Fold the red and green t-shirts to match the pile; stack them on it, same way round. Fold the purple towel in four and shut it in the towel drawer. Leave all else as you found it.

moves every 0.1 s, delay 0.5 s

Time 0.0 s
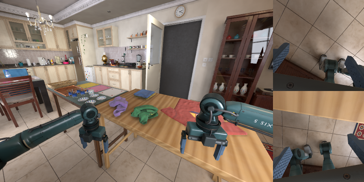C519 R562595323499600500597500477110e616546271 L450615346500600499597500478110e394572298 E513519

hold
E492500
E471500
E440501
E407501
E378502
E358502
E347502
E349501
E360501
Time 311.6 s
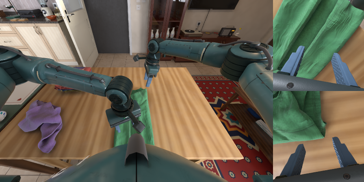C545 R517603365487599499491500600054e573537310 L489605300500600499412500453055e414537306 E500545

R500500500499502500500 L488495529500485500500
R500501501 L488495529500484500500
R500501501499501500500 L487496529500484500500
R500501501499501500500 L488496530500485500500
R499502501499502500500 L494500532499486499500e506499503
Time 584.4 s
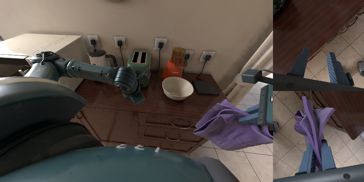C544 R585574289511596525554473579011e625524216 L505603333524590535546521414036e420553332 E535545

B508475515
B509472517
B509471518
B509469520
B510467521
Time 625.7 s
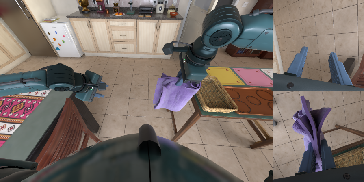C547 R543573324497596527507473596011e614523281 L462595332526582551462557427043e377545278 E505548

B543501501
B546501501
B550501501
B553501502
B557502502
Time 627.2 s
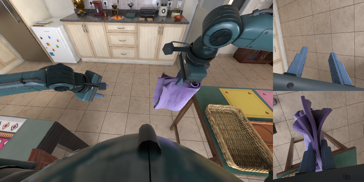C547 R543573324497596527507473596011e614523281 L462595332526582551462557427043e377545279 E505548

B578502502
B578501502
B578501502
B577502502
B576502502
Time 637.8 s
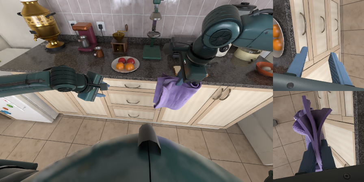C547 R543573324497596527507473596011e614523281 L464598335527581553463559428043e378546279 E505548

L512528527507499497500
L513528526507499497500
L513528527506499496500
L512527527506499496500
L512528527507499497500
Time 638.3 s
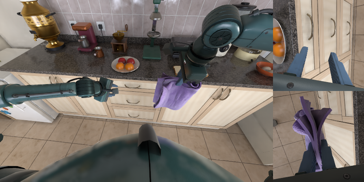C548 R543573324497596527507473596011e614523281 L471615350530572563468569435043e387558288 E505548

L512528526507499497500
L512527526506499497500
L511524525506499497500
L510520524506499498500
L510518523506499498500e524518503
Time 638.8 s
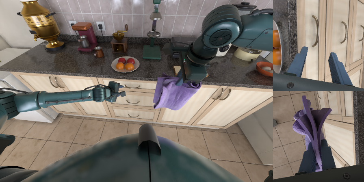C548 R543573324497596527507473596011e614523281 L477628363533563570473577443043e394568292 E505548

L510518523506499497500
L510518523506499497500
L510519523505499498500
L510518523505500498500
L508517521505499498500
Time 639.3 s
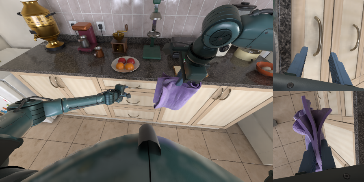C548 R543573324497596527507473596011e614523281 L483641376535554577478584451043e407581294 E505548

L505512512503499498500
hold
hold
L499499500
hold
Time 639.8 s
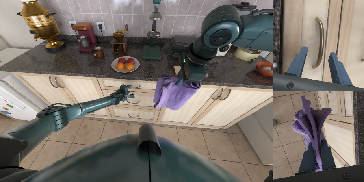C548 R543573324497596527507473596011e614523281 L489651388537544582482590460043e422591293 E505548

hold
hold
hold
hold
hold
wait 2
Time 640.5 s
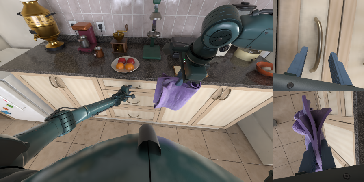C548 R543573324497596527507473596011e614523281 L490653390536542583483591461043e428595292 E505548

L501501502
L502502505
L503502505
L502503505
L502503505
L502503505
L502502505
L502503504
L503502504
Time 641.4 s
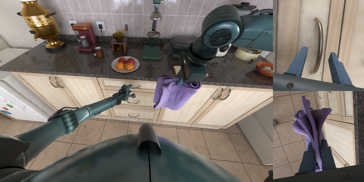C548 R543573324497596527507473596011e614523281 L491654392536542583483591461043e432596292 E505548

L502501506501500500500
L502501507
L501504504
L502502505
L501496510501500501500
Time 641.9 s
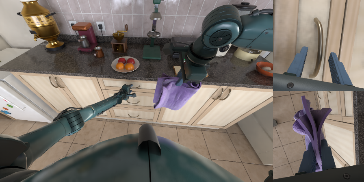C548 R543573324497596527507473596011e614523281 L492655394536542583483591461043e437596292 E505548

L500494512502499501500
L500500500500500500500
hold
hold
hold
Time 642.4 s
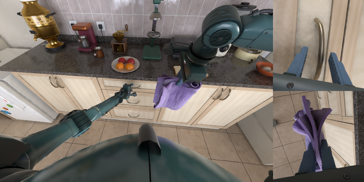C547 R543573324497596527507473596011e614523281 L493655398537541583483591462042e445597292 E505548

hold
hold
hold
hold
L500500501500500500460
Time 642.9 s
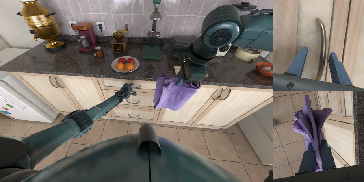C547 R543573324497596527507473596011e614523281 L493655398537541583483591463042e445598292 E505548

L500500501500500500460
L500501500500500500460
hold
hold
hold
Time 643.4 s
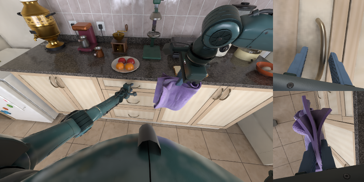C547 R543573324497596527507473596011e614523281 L493655398537541583483591463042e445598292 E505548

hold
hold
hold
hold
hold
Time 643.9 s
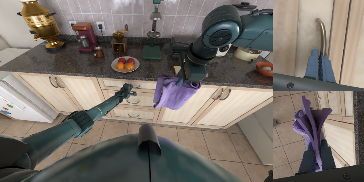C547 R543573324497596527507473596011e614523281 L493655398537541583483591463000e445598291 E505548

hold
L499499500
hold
hold
hold
hold
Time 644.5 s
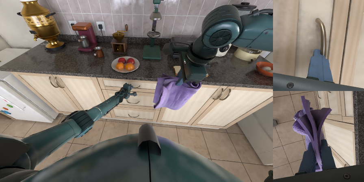C548 R543573324497596527507473596011e614523281 L493656398537541583483591463000e445598291 E505548

hold
L498495495500500500540
L496492488500500500540
L493494483499500500540
L494492481498500500534
L492489478
L490485474498500501500
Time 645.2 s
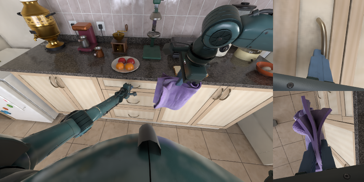C548 R543573324497596527507473596011e614523281 L493655398537541584483591463000e445598292 E505548

L488481472496500501500
L487477472494501502500
L487477471493501503500
L487476471494501503500
L486476471494501503500
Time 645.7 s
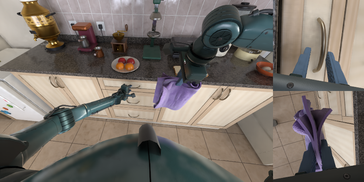C548 R543573324497596527507473596011e614523280 L489651389536542583483591461035e426593293 E505548

L486476471494501503500
L487476472494501502500
L487475472493501502500
L486475472493500503500
L487475474494500503500
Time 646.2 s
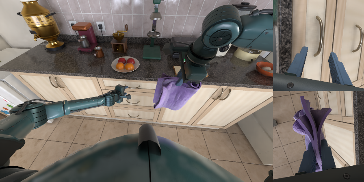C548 R543573324497596527507473596011e614523280 L481639372534553577478585452042e402579292 E505548

L489472477494501503500
L491470479494501503500
L491470479494501503500
L491470479494500502500
L490470479494500502500
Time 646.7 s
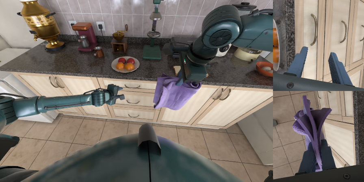C548 R543573324497596527507473596011e614523281 L474627356532564570473576441042e390567288 E505548

L490471479494501503500
L490471479494501503500e490477492
L491472479494500503500e490479492
L490472478494500503500
L492478482495501503500
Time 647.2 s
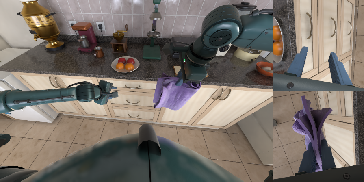C547 R543573324497596527507473596011e614523281 L468612344529573561469568433042e383556283 E505548

hold
L500498499499500500500
hold
hold
hold
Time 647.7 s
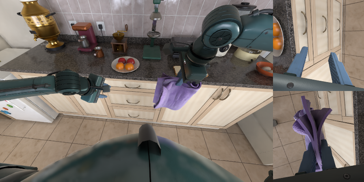C548 R543573324497596527507473596011e614523281 L463597332525581553465558427042e378547279 E505548

hold
E499500
E488496
E465489
E434480
E402470
E374462
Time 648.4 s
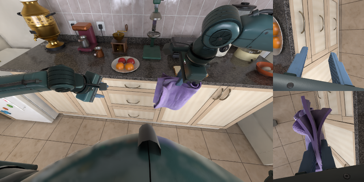C548 R543573324497596527507473596011e614523281 L462595331525582551464557426042e378546279 E505548

E354455
E342451
E338450
E345453
E361458
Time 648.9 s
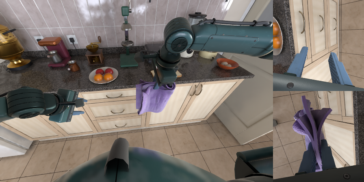C541 R507575332488596525473473592011e589526316 L429598310505582557493557418042e368549231 E484542

E384465
E415474
E450484
hold
hold
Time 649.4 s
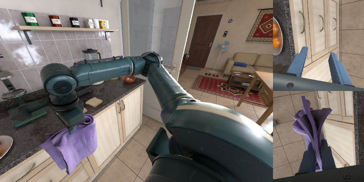C527 R430581302474596508414473543011e496531351 L392603230462582542555557439042e409554131 E437527

hold
hold
hold
hold
E501501
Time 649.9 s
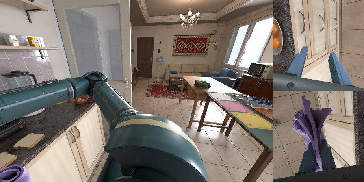C521 R411583277473596500405473516011e460534344 L396605198451582529571557458042e441557108 E420522

E514505
E538512
E569521
E601531
E628539
E648545
E660549
E662549
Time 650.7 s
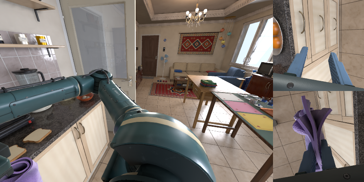C524 R417582288473596503408473527011e474533348 L393605210455582535565557450042e427556117 E427524

E654547
E638542
E613535
E581525
E547515
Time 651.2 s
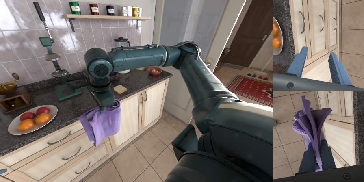C537 R482577329482596521451473583011e565527334 L411599290491582556513557419042e371550198 E470537

hold
hold
hold
hold
hold
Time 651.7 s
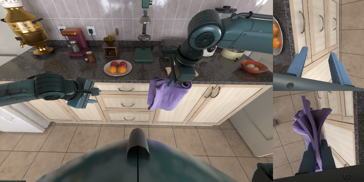C547 R539573325496596527502473596011e612524286 L458596329522582553468557424042e375547272 E502547

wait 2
B501499496
B502496490
B503493483
B504490477
B506488470
B507486464
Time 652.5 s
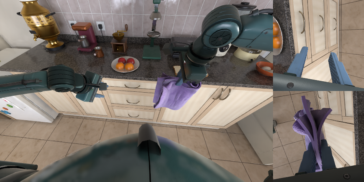C548 R543573324497596527507473596011e614523281 L462595331525582551465557426042e378546279 E505548

B508483458
B508480452
B509478446
B510476441
B511475437
